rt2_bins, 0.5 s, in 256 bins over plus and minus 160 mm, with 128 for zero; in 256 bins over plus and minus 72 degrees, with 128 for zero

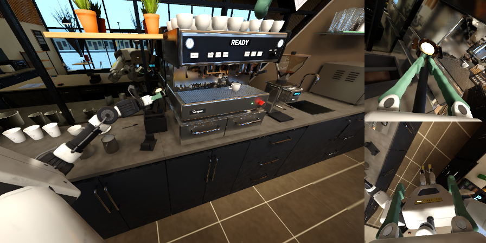R 355 -20 651, 0 0 -100, 0 -100 0, 124. L 693 524 322, 99 2 -11, 7 -88 47, 11. Camera 110 42 610, 74 39 -54, 47 -88 0

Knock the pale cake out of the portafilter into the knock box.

0 128 128 128 128 128 128 0 157 174 66 115 126 128 255
